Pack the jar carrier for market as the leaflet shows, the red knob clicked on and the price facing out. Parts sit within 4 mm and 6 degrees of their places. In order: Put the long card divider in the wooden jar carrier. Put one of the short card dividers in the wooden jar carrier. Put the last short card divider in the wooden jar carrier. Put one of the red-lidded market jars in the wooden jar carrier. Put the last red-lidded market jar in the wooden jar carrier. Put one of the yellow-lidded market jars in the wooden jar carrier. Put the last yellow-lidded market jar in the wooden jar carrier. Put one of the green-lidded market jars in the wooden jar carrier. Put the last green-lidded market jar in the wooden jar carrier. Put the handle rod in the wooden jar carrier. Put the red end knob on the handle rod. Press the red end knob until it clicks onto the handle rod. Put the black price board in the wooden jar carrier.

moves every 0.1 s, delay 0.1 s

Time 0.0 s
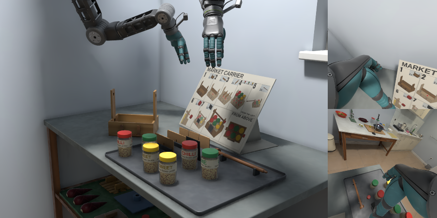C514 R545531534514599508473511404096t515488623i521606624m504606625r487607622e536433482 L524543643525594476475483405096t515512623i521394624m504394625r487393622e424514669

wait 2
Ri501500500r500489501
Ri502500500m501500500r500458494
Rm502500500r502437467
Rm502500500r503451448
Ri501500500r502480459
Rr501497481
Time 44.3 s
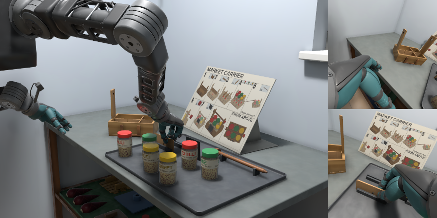C514 R504607553490596526581492558000t515539624i524552626m506553625r490540563e486505455 L410596556570572496510485402096t515512623i521394624m504394625r487393622e308577584

Rr500500497
hold
Rr500501497
R500499500
R500494500
R500488500r500501499
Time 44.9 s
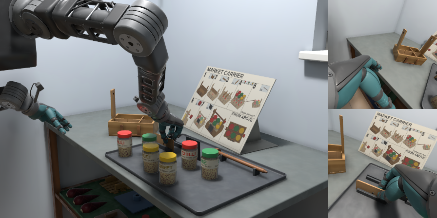C514 R504607553490596526581492558000t515539624i524552625m506553625r490541558e486505455 L410596556570572496510485402096t515512623i521394624m504394625r487393622e308577584

R500480499
R500475499
R500476500r500501499
R500481500
R500488500
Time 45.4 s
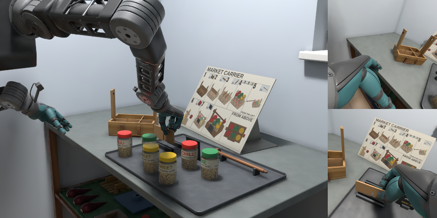C514 R504597552490596526581492558000t515539624i523552625m506553625r490542556e484499452 L410596556570572496510485402096t515512623i521394624m504394625r487393622e308577584

hold
hold
hold
R498487503500503500500
R494475507500507500500
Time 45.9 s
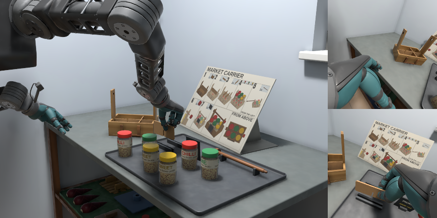C514 R504594552490596526581492558000t515539624i523552625m506553625r490543556e484498451 L410596556570572496510485402096t515512623i521394624m504394625r487393622e308577584

R484476520500512501500
R473490532500516501500
R465498541500517501500
R464500542500518501500e521546546
R465499542500518501500
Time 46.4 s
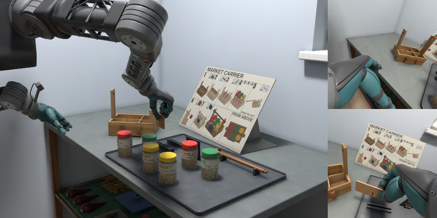C514 R495587564495596528591493540000t515539624i523552625m506553625r490543556e488505457 L410596556570572496510485402096t515512623i521394624m504394625r487393622e308578584

R466499542500517500500
R466501542499517500500
R466501541499518500500
R466500541500518500500e492542573
R466500541500518501500e485536572
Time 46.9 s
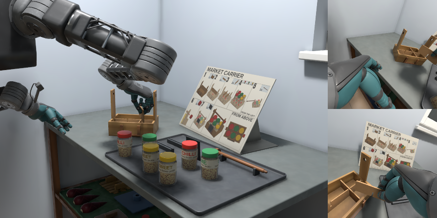C514 R477587585502596528599494511000t515539624i523552625m506553625r490543556e492530488 L410596556570572496511485402096t515512623i521394624m504394625r487393622e308577584

R466500541500518501500e478532571
R467501539500517501500e473527565
R475506530500513500500
R484510519499509500500
R494509507499505500500
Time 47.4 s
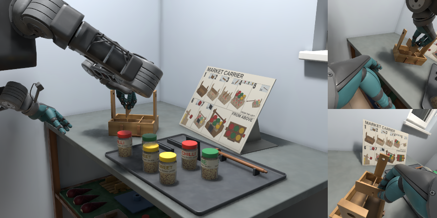C514 R461587604509596527598496482000t515539624i523552625m506553625r490543556e482545520 L410596556570572497511485402096t515512623i521394624m504394625r487393622e308577584

R498504502500502500500
hold
R500500500
hold
R499501502499500500500e503492507
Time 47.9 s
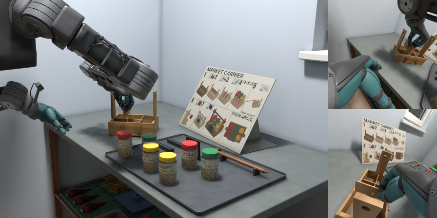C514 R460589606511596526597495477000t515539624i523552625m506553625r490543556e479547523 L410596556570572496510485402096t515512623i521394624m504394625r487393622e308577584

R499501503496500499500e508479518
R501502504495501499500e509475521
R502502503495501499500e504485514
R501504501
R500505500
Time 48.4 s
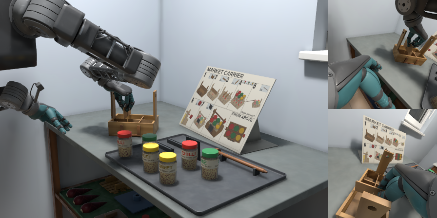C514 R460590607512597520597493477000t515539624i523552625m506553625r490543556e482539530 L411596556570572496510485402096t515512623i521394624m504394625r487393622e308577584

R500506500501500500500
R500505500503500500500
R500506499504500500500
R500506498504500499500
R500506498503500499500
